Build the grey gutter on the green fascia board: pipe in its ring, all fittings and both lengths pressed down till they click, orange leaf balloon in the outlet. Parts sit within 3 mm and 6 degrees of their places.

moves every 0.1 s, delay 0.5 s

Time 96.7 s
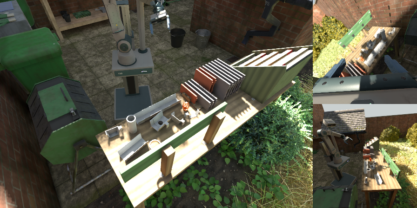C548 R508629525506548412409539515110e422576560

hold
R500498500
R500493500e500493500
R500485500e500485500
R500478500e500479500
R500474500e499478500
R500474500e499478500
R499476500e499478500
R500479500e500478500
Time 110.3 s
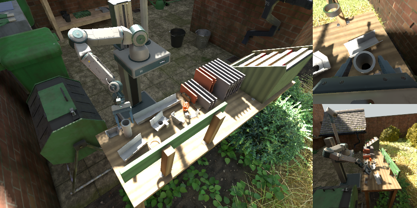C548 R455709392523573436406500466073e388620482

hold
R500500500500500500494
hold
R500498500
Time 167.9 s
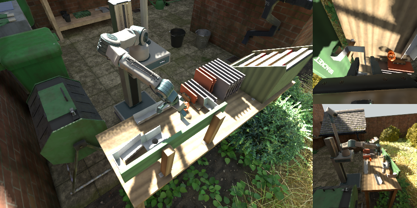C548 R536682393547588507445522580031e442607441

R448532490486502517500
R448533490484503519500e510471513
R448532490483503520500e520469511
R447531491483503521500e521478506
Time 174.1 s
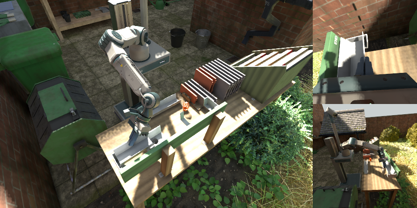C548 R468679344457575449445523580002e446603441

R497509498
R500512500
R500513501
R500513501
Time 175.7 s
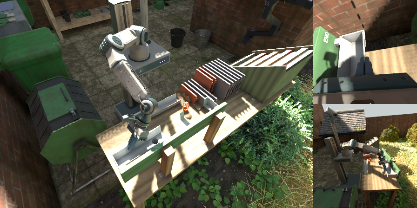C548 R466687342457574449445524580002e446609439

R499497501500500500500
hold
hold
R499497501500500500529
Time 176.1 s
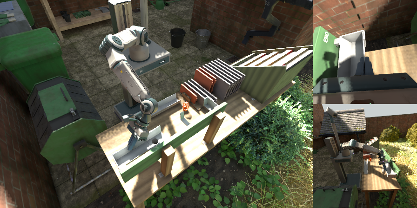C548 R466687342457575449445523580002e446609439

hold
hold
R501501500
R502497501
R503489505
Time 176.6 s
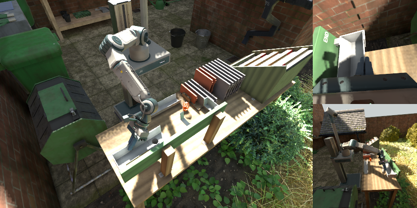C548 R466687342457575449445523580005e446608439

R504478510
R505468514
R509469524
R514481538
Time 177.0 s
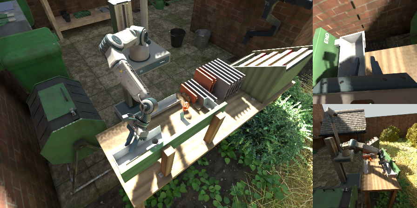C548 R466686342457575449445523580031e445608439

R517497549
R517510552
R517518552e502485508
R518520552
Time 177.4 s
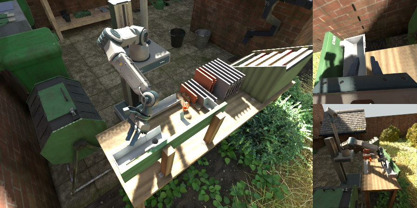C548 R468676347457574449445523580031e444602442

R518520553
R518519553
R518520552501501500500
R518520552
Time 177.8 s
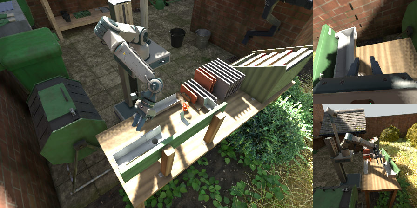C548 R475676366457574449445523580031e442591448

R517520552
R518519552
R518519551
R519519551
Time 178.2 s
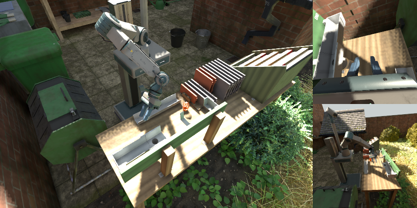C548 R483684388457574449445523580031e444587450

R519520551
R520520551501501500500
R521520550
R521520550
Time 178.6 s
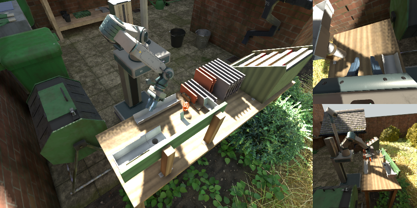C548 R490691409457574449445523580031e449589447

R519521550
R516522551
R512526548
R508532541
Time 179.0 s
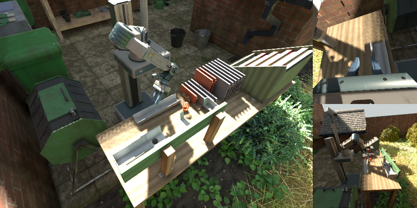C548 R499699430456574450446523581031e460595442

R504533527
R500528510
R498518499
R498508497
